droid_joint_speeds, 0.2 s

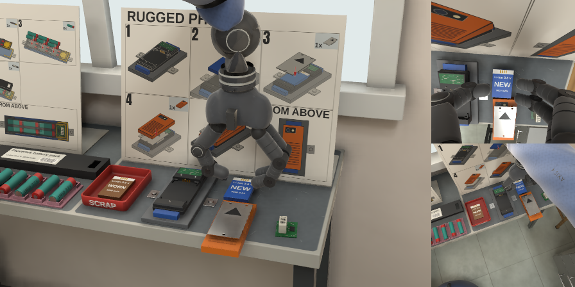R joints 116 26 -128 89 -65 23 -159, 870 -203 33, 1 0 -100, 63 -78 1, 44, tips 0 -34 159, 15 32 160, -15 32 160. Torso joints 522. Camera 402 -872 533, 47 75 -46, 83 -55 -4

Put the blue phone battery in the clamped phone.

[-0.01, -0.02, -0.09, 0.01, 0.11, 0.00, 0.04, 0.71, 0.000, 0.000, 0.000, 0.000, 0.000, 0.000, 0.000, 0.000, 0.000, -0.003]
